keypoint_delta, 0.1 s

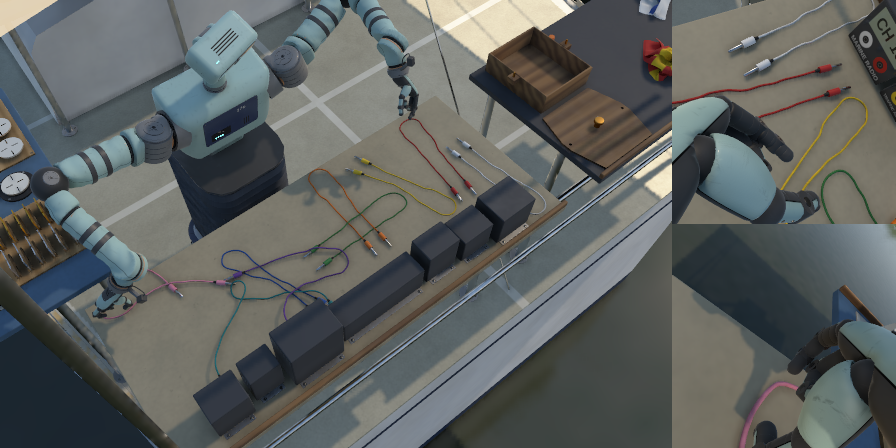R -665 1596 744, 0 100 0, -92 0 -40, 29, tips 13 11 92, 13 68 93, 6 36 62. L 162 1407 1286, -19 50 -85, -65 -71 -28, 18, tips 13 -18 104, 13 -61 105, 5 -36 62. Base. Camera 1628, -3 84 54, 100 3 0

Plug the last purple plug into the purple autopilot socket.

R501484500506501503493501497t500495503i500505503m500500500 L500500500503503501497497499t500500500i500500500m500500500 B500500500
